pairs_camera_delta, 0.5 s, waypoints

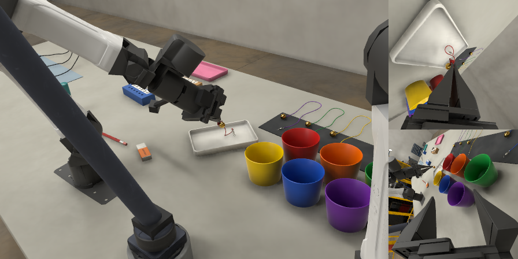R 297 76 557, -29 -12 95, 85 42 32, 75. L 49 -24 890, 76 38 52, 33 -92 20, 2. Camera 500, -12 -85 -51

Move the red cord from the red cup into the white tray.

R: position x=+0 y=+0 z=+0 | L: position x=-16 y=+34 z=+19 rotation rx=+0.0 ry=+0.1 rz=-0.3 grip=-2
